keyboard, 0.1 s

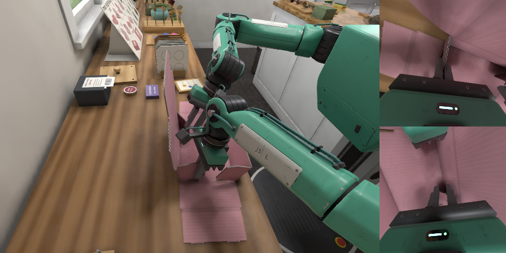R 28 436 487, -44 86 -27, -88 -47 -4, 19. L 47 476 340, -23 97 -9, -25 3 97, 2. Base. Camera 1310, 3 67 74, 100 -5 0

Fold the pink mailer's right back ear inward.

R> d17 r12 w14 i2 q1 l2 z29 L> r3 x2
